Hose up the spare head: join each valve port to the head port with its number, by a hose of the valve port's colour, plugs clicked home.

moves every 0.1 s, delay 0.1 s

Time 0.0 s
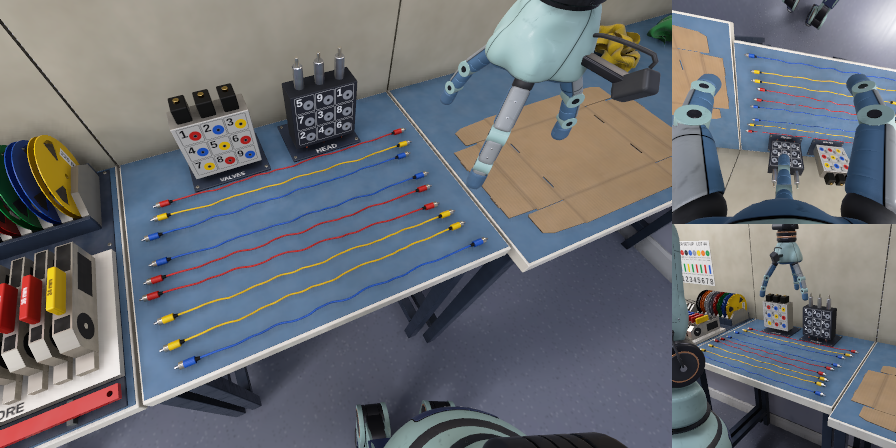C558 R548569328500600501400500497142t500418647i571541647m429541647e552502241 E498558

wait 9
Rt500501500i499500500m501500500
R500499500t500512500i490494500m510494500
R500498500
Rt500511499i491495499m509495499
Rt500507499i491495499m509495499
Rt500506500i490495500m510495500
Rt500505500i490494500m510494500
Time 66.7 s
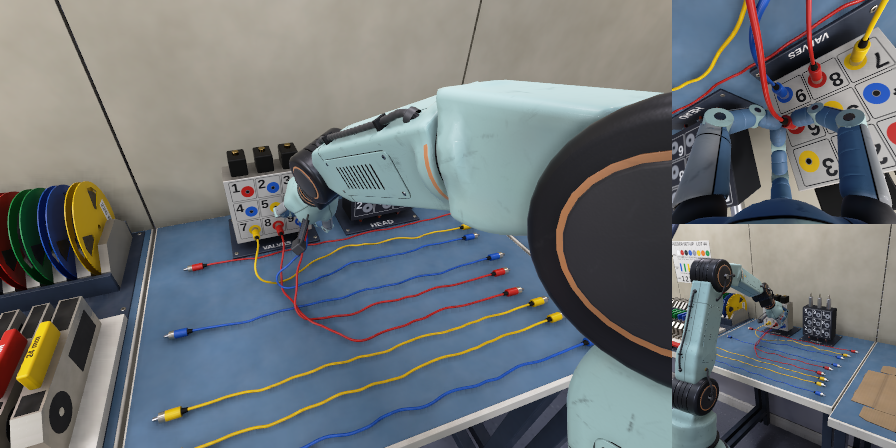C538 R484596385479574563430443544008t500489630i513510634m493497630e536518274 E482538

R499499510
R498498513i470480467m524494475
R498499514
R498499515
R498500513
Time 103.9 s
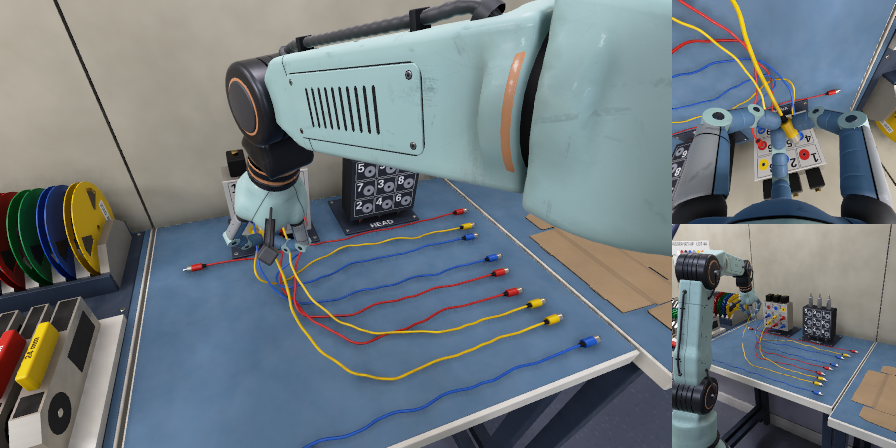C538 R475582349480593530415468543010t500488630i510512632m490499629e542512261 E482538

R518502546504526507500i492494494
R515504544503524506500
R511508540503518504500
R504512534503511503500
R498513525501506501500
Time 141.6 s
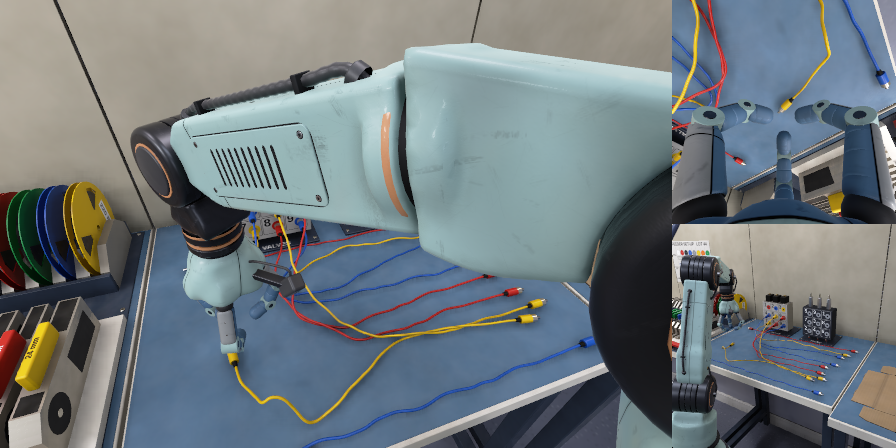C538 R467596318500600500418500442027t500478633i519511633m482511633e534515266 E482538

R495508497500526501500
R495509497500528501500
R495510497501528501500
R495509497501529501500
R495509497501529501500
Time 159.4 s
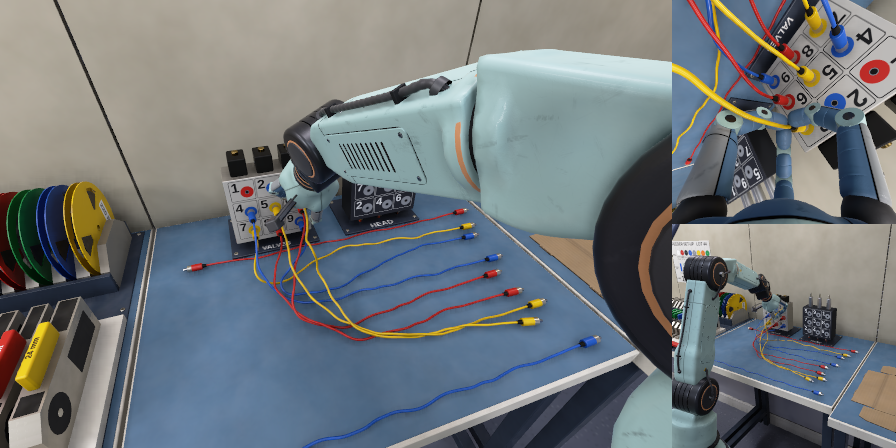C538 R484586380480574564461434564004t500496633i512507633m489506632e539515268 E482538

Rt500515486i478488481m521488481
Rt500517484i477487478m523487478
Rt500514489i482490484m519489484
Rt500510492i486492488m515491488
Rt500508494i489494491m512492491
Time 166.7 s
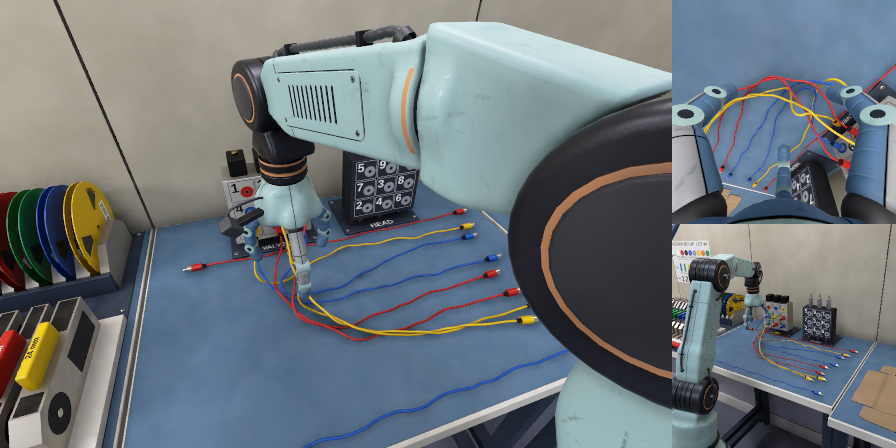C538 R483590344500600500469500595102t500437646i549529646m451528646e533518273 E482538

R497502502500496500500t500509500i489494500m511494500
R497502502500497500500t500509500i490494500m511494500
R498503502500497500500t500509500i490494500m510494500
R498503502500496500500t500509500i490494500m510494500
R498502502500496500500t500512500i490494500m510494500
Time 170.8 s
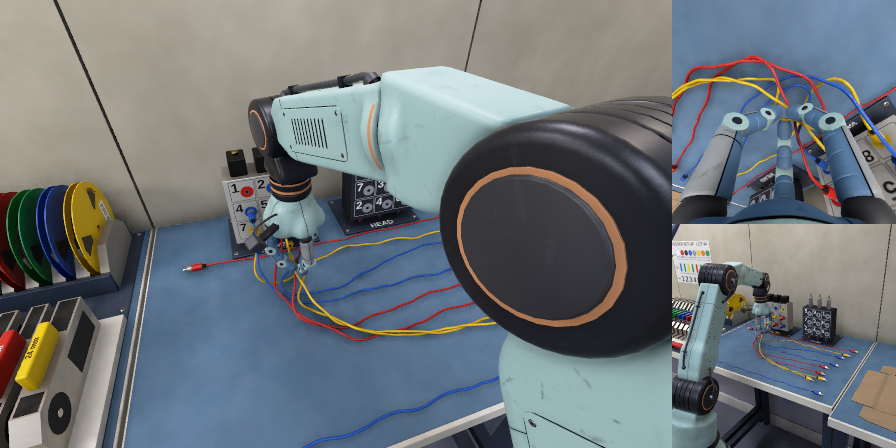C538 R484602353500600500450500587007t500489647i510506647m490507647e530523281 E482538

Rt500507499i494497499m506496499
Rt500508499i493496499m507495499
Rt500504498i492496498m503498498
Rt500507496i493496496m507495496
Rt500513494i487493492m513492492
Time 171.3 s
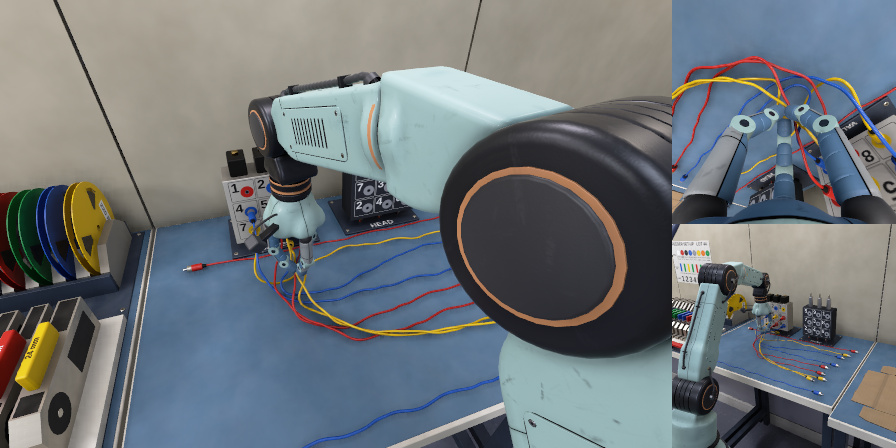C538 R484602353500600500450500587003t500492649i507505649m491506649e530523281 E482538

Rt500516492i483490489m519489489
Rt500517491i482490488m519488488
Ri483490489
hold
hold
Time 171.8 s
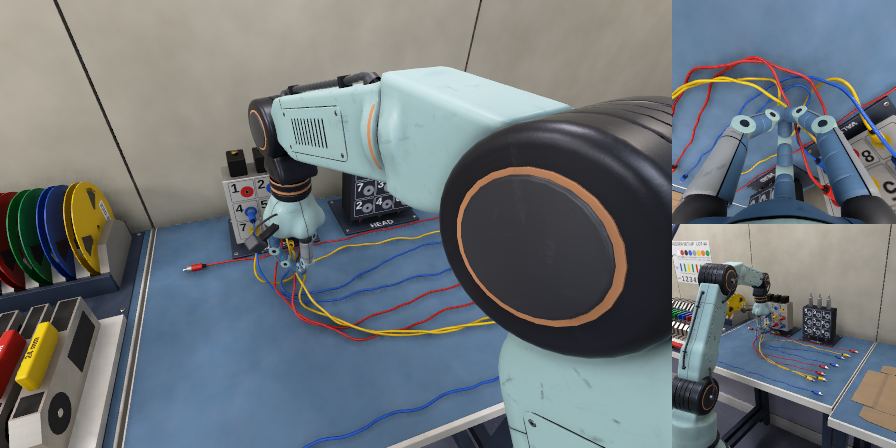C538 R484602353500600500450500587000t500493648i505503647m492506648e530523281 E482538

R503491501
R507483503
R508480503
R507480503
R506479503
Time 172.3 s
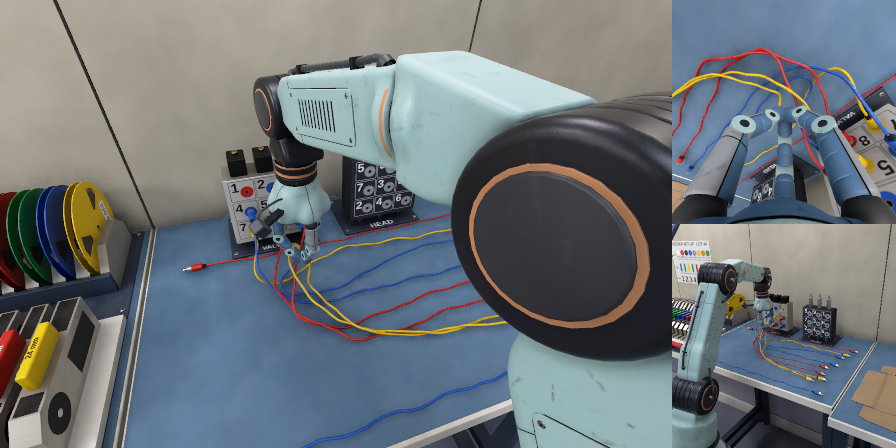C538 R486595354500600500450500587000t500493648i505503647m492506648e531522280 E482538

R505477503
R503475502
R502475501
R501475501
R501476501
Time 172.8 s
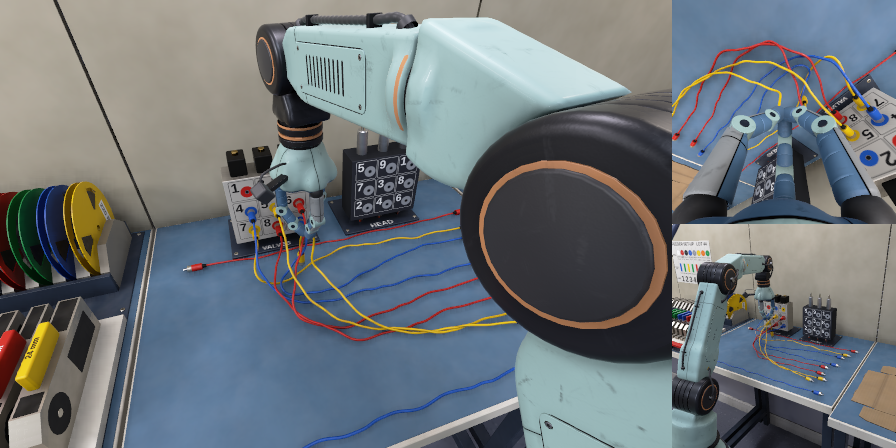C538 R488582355500600500450500587000t500493648i505503647m492506648e532521280 E482538

R501478501
R501482501
R500490501
hold
hold
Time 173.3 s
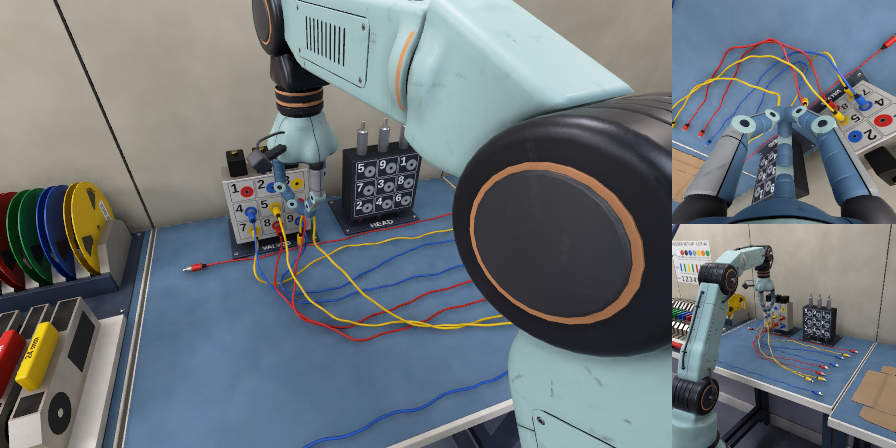C538 R489573356500600500450500587000t500493648i505503647m492506648e531522281 E482538

hold
hold
R500491498
R500482495
R500478493500499500500
R499479492500497500500
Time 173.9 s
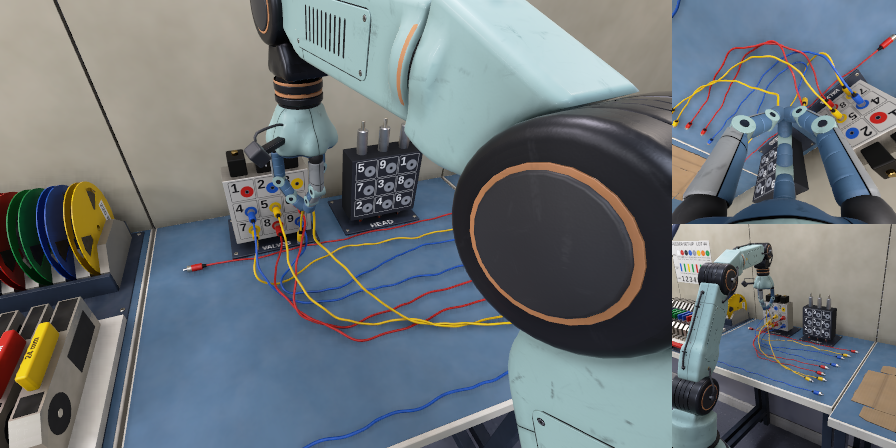C538 R489569355500600500450500587000t500493648i505503647m492506648e531522280 E482538

R497484486500493500500
R494491480500489500500
R491497476500486500500
R490501474500485500500
R489504474499484500500
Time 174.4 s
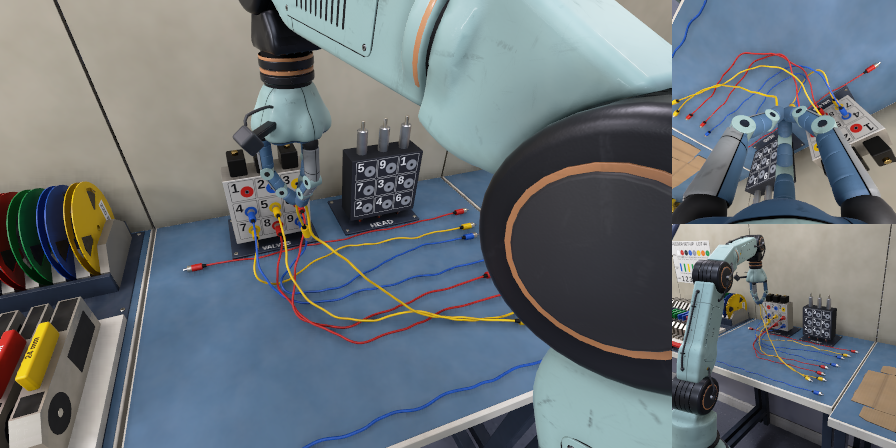C538 R486562346500600501437500578000t500493648i505503647m492506648e532519275 E482538

R489506475499483500500
R488508477500484500500
R488510478500485501500
R487512480499486501500
R486513482499486500500
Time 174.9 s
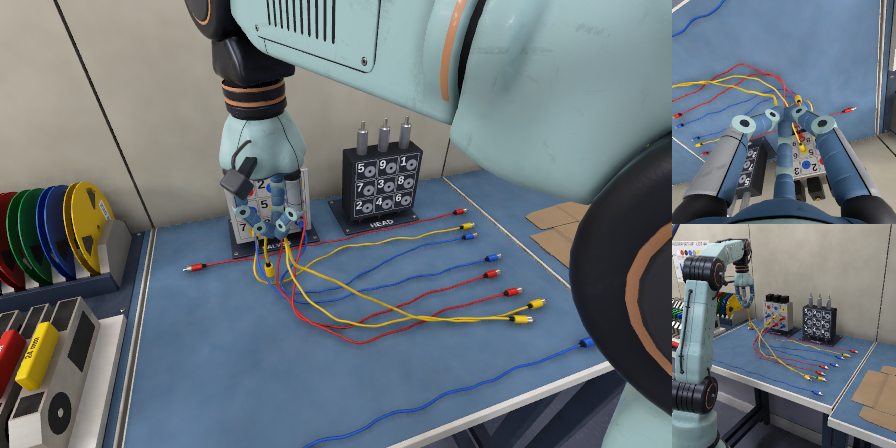C538 R480566333500600501416500555000t500493648i505503647m492506648e536515267 E482538

R485515484500487500500
R485515484500487500500
R486515484500487500500
R486516485500487501500
R485516485499487501500
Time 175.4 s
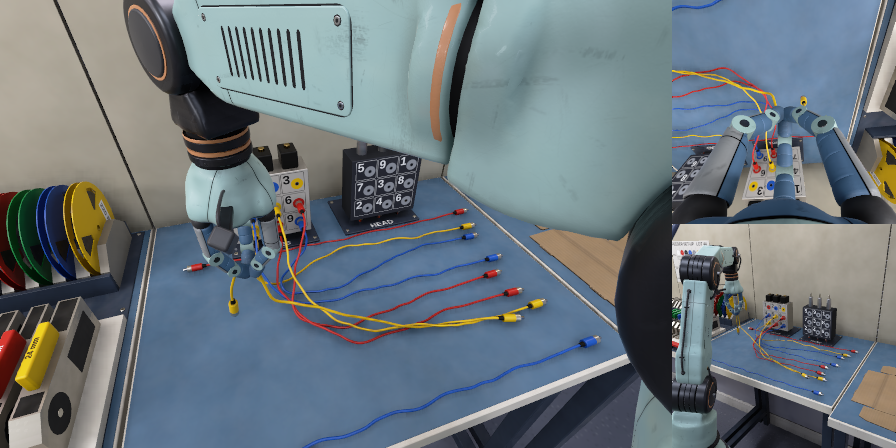C538 R471574323501600500405500532000t500493648i505503647m492506648e536514265 E482538

R486515485499487500500
R492516488500488500500
R498517491500489501500
R506515495500491501500
R512513499500494500500
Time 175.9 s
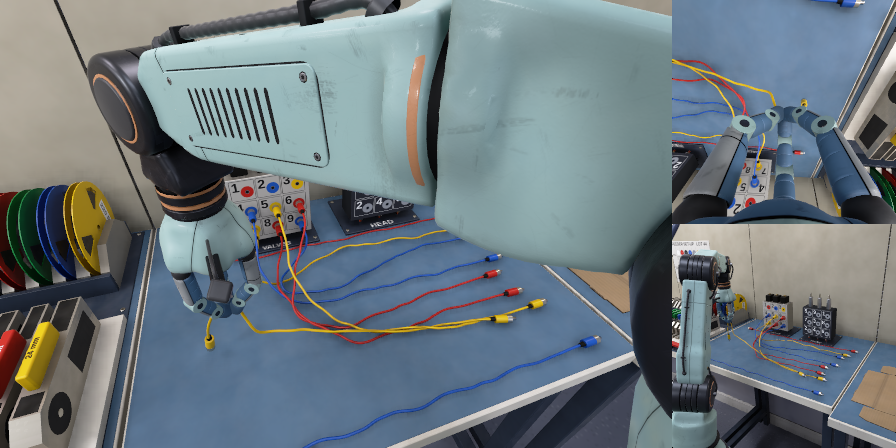C538 R466583316500600500400500508000t500493648i505503647m492506648e536514264 E482538

R515513501500495500500
R515513502500495500500
R515513501500495500500
R515514501500495500500
R514514502500495500500
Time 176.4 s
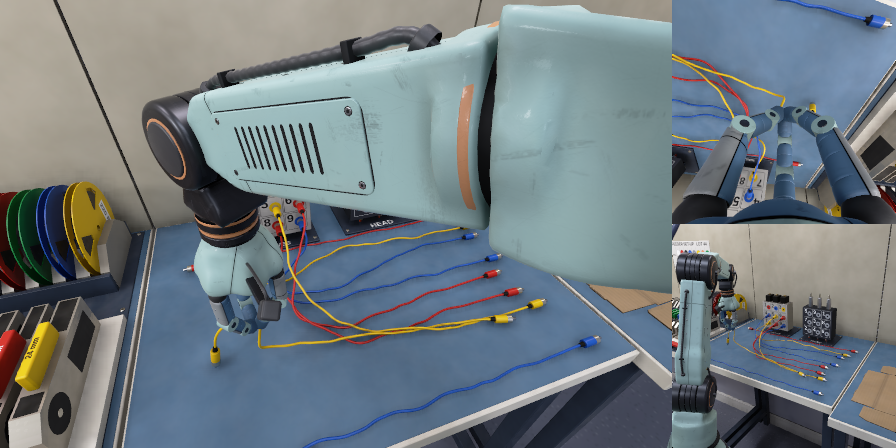C538 R474591316500600500400500497000t500493648i505503647m492506648e540513261 E482538

R514515502500495500500
R514516501500496500500
R514516501500496500500
R514517502500496500500
R514517502500496499500
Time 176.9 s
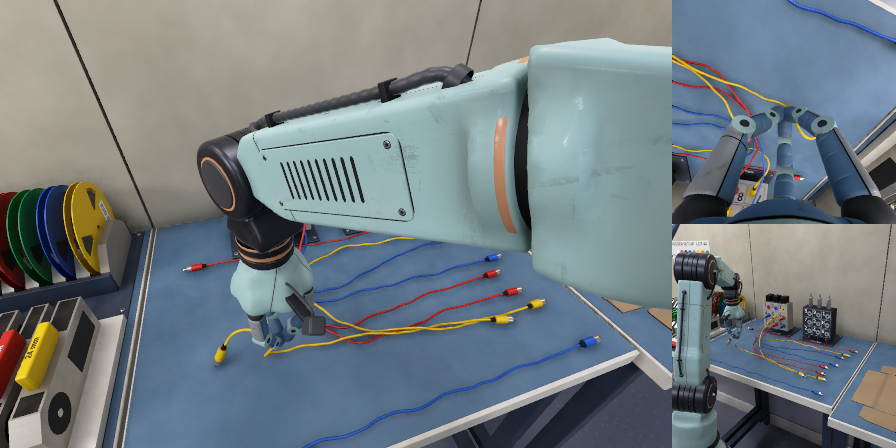C538 R482600317499600500401499487000t500493648i505503647m492506648e543512259 E482538

R513516502500496499500
R511515502500497500500
R511515501
R510515501500499500500
R509515501501498500500
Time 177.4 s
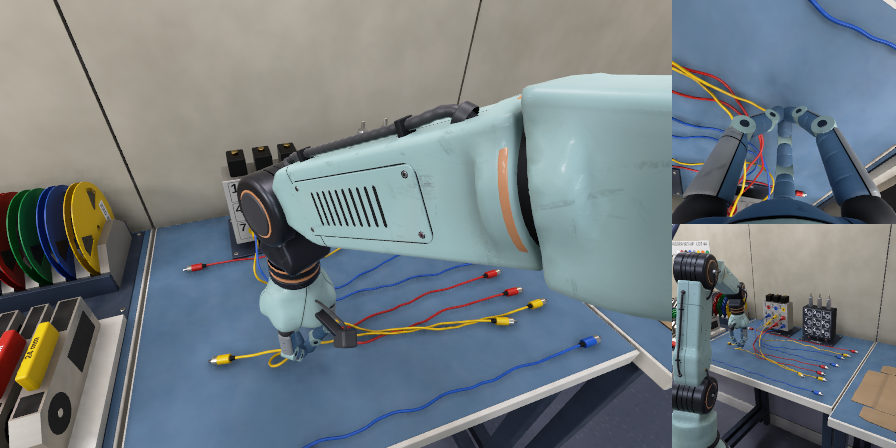C538 R489609318500600500402500482000t500493648i505503647m492506648e543512259 E482538

R509515501
R509514501500499500500
R508512501500499500500
R504507501
R502502500
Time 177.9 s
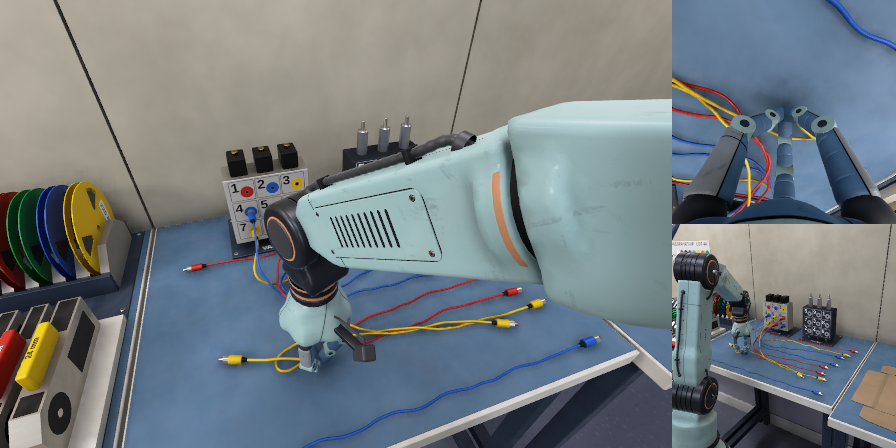C538 R493616318499600500402499480000t500493648i505503647m492506648e543512260 E482538

hold
hold
Rt500513493i487492491m516489490
Rt500502496i498498496m506495495
Rt500490498i509505499m494502498
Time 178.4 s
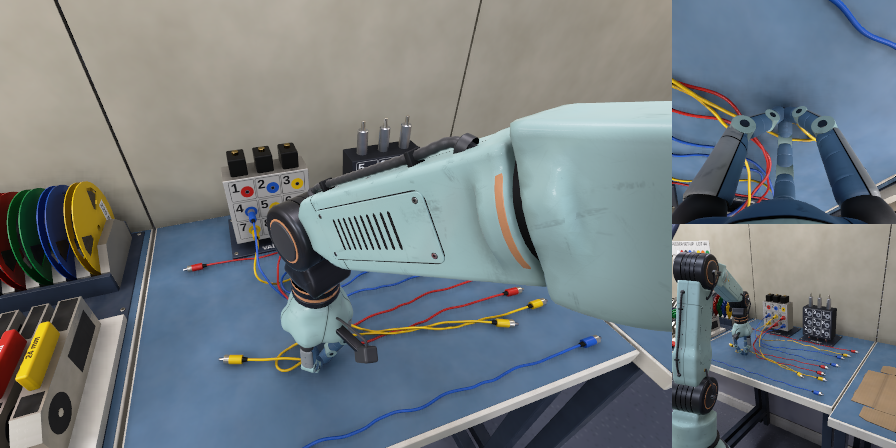C538 R493616318499600501402499479000t500493648i505503647m492506648e543512260 E482538

Rt500485499i513508500m490504499
Rt500485500i513509500m488504499
Rt500492500m488503500
Rt500498500i504502500m490503500
Rm493502501
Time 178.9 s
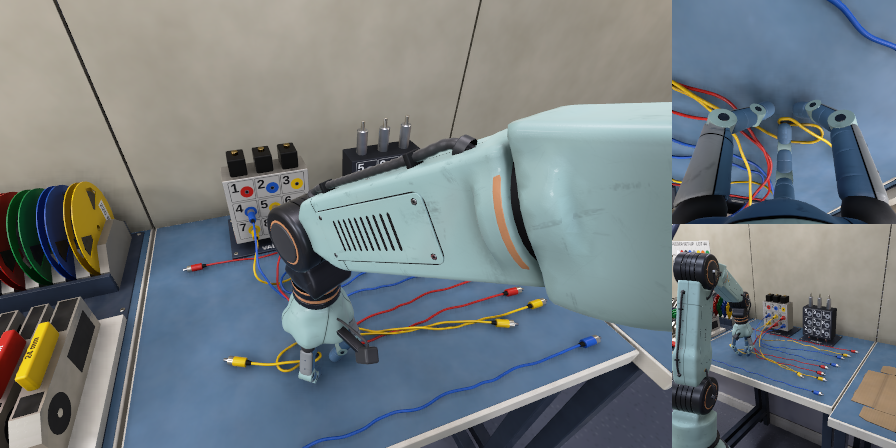C538 R494617318500600500402500480028t500478646i519511646m482510645e543512260 E482538

Ri499499500
Rm498501501
Rm499501501
Rm500501501
R500495500m500500502
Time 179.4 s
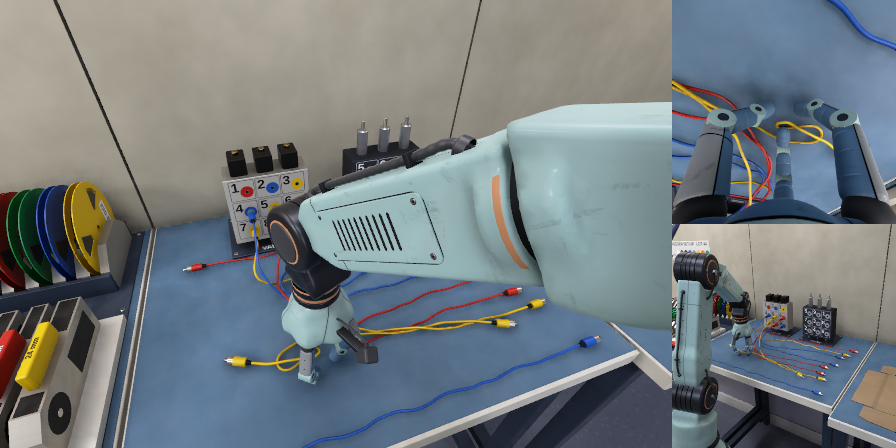C538 R494617318500600500402500480029t500478647i519511646m478511646e543512260 E482538

R500487500m501500502
R499480500m503499500
R499478500
R493479499
R483479497
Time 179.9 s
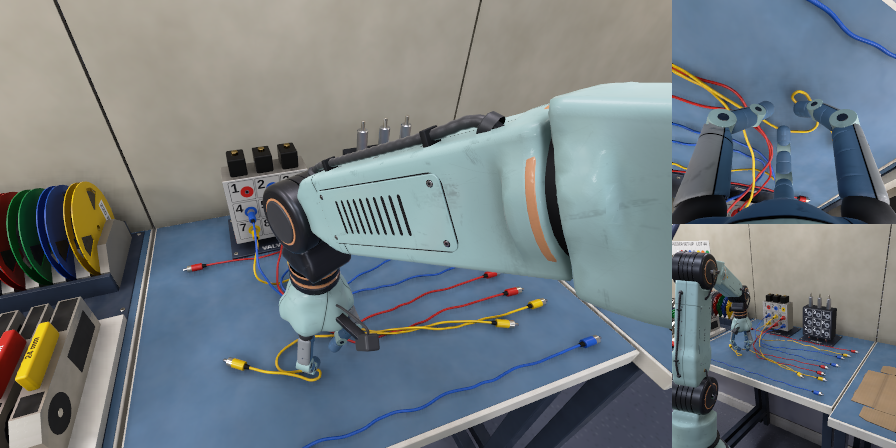C538 R493609318500600500402500480028t500478647i519511646m480511647e545511257 E482538

R473480495m501500500
R465484493
R462487492
R461488492
R467490493
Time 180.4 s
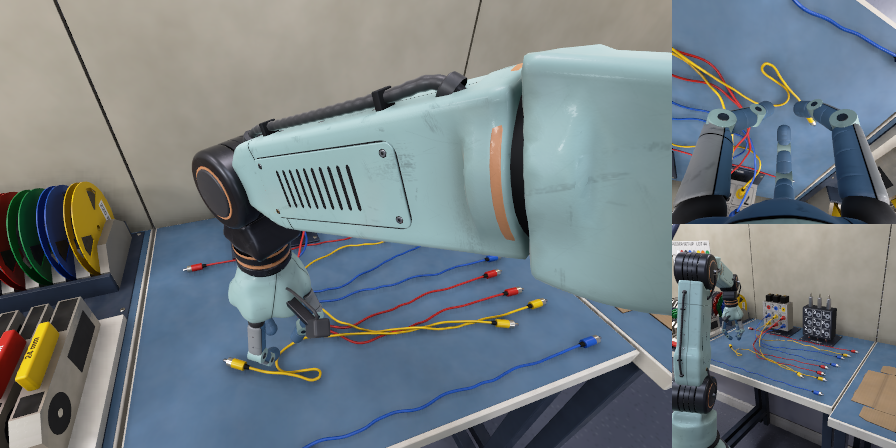C538 R478599315500600501402500480027t500478647i519510646m481511647e541512260 E482538

R476493495
R485496497
R494498499
hold
hold
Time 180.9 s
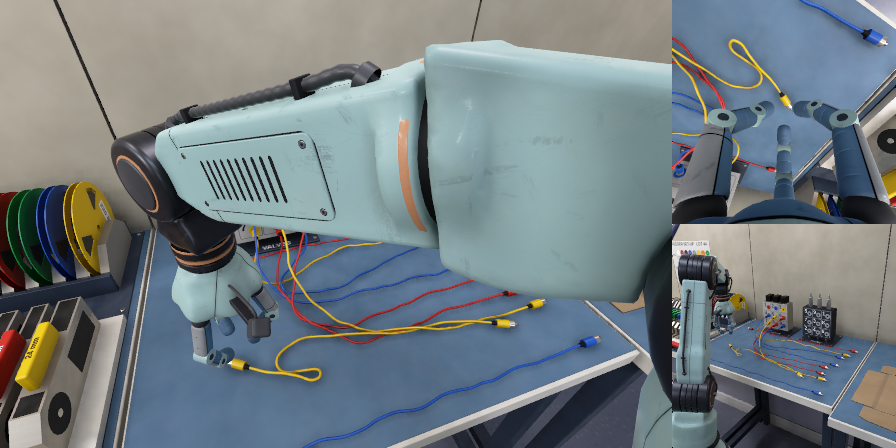C538 R466595313500600500402500480027t500478647i519510646m481511647e536514263 E482538

hold
Rt500497501i502502502m498501501
Rt500483505i515509505m485508504
Rt500463505i534520505m466519504
Rt500452501i545526500m455526500
Rt500458496i539523496m460523496
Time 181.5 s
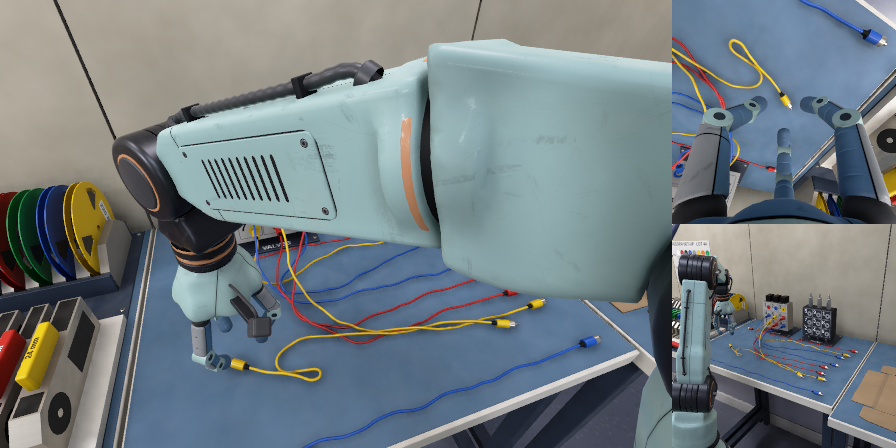C538 R466595313500600500402500480058t500462651i532518651m469518651e536514263 E482538

Rt500473494i524514494
hold
Rm497502498
hold
Rt500513501i490494500m510494500
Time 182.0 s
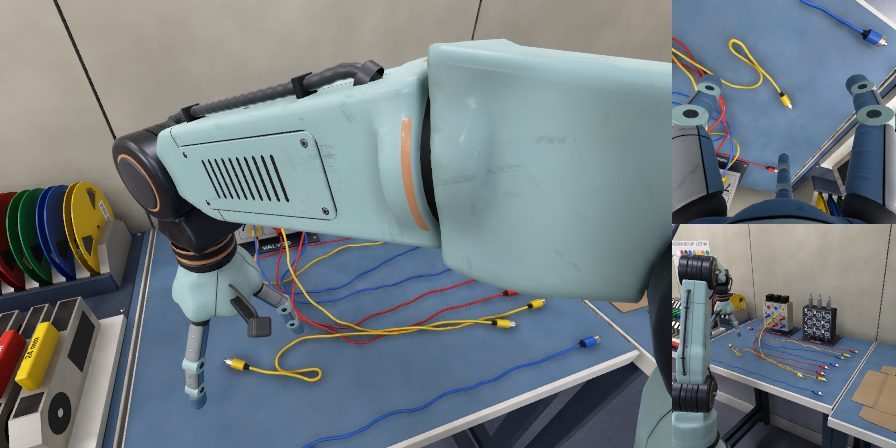C538 R467595313500600500402500480142t500419647i570541647m429541647e536514263 E482538

Rt500516500m510494500
Rt500512500i490494500m510495500
Rt500506499i491495499m509495499
Rt500503500i491495500m509495500
Rt500504500i491494500m509494500
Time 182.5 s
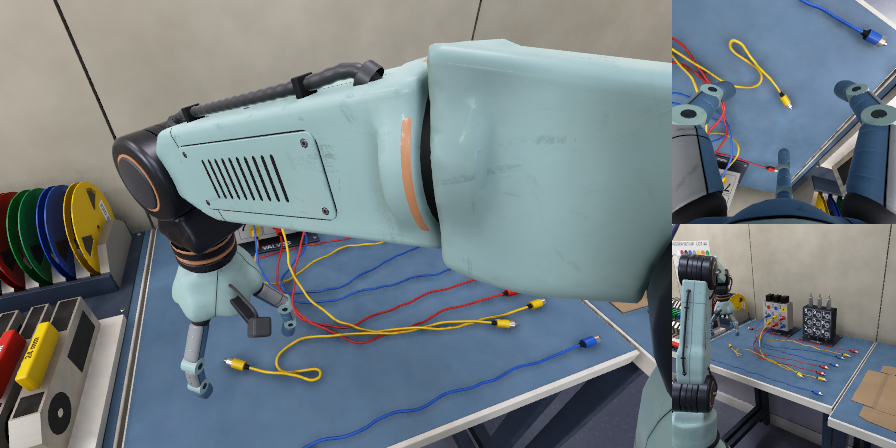C538 R467595313500600500402500480118t500433647i558534647m442534647e536514263 E482538

Rt500505500i490494500m510494500
Rt500507500i490494500m510494500
Rt500508500i490494500m510495500
Rt500509500i490494498m510494498
Rt500508500i490494494m510494494
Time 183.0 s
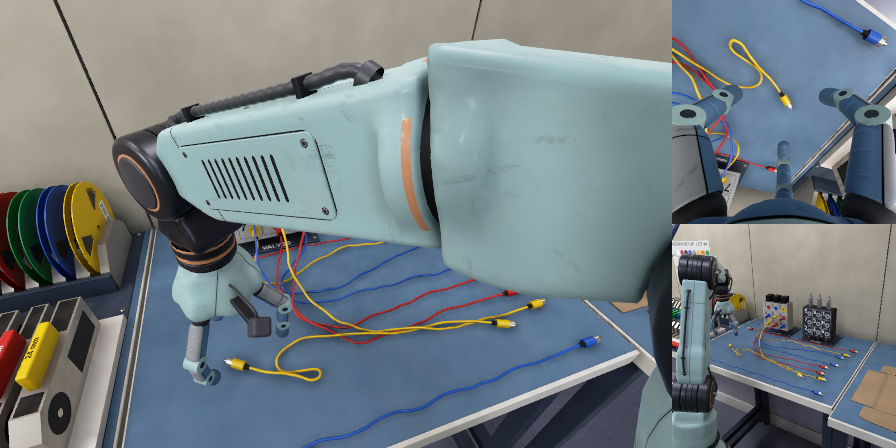C538 R467595313500600500402500480090t500442647i544525647m456525647e536514263 E482538

Rt500508500i490494490m510494490
Rt500508500i489494488m511494488
Rt500511494i490494491m510494491
Rt500512491i490495495m510495495
Rt500512488i491495498m509495498
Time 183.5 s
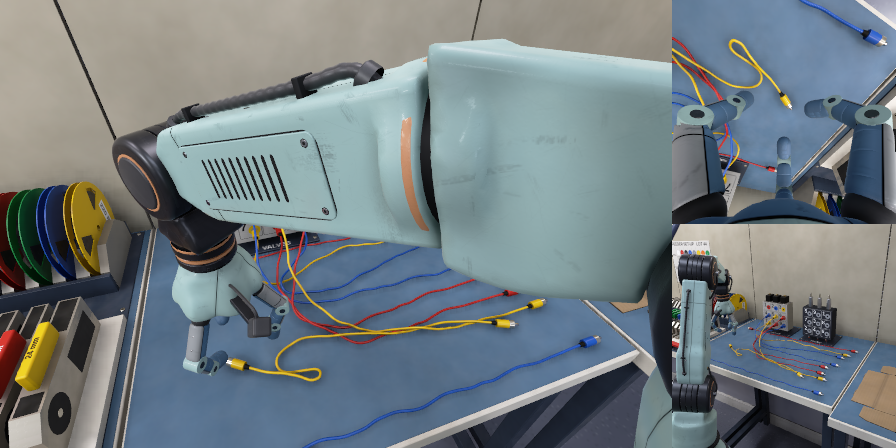C538 R467595313500600500402500480053t500458644i526515634m474515634e536514263 E482538

Rt500512490i495497499m505497499
Rt500509494i496498500m504498500
Rt500507498m502499500
Rt500505500
Rt500505500
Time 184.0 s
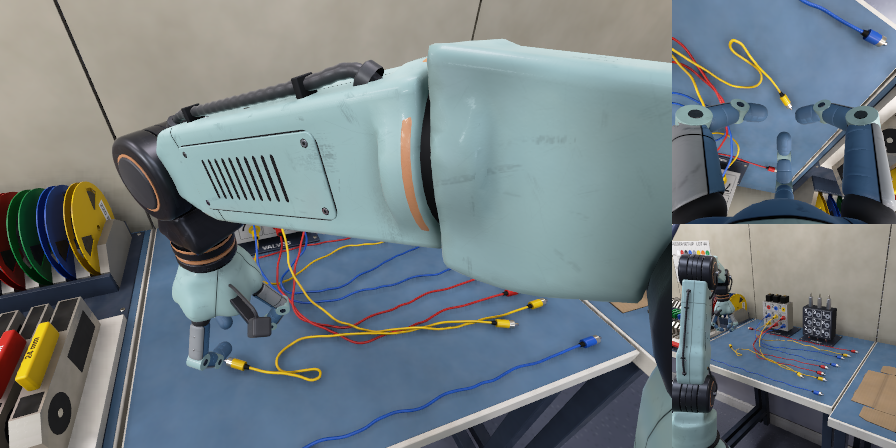C538 R467595313500600500402500480031t500473633i519511633m481511633e536514263 E482538

Rt500505500
hold
hold
hold
R500511500500502500500
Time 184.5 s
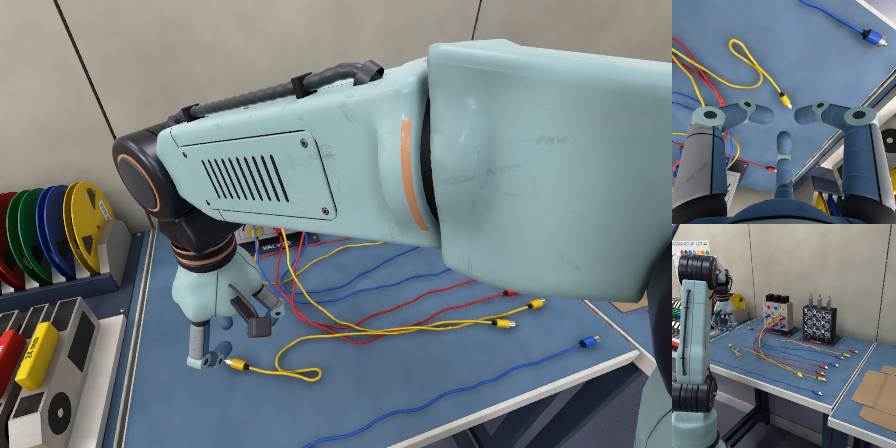C538 R467595313500600500402500480027t500479633i518511633m481511632e536514263 E482538

R500521500500504501500
R500526501500506502500
R501527501501506502500
R501527501501506502500
R500527501501506502500
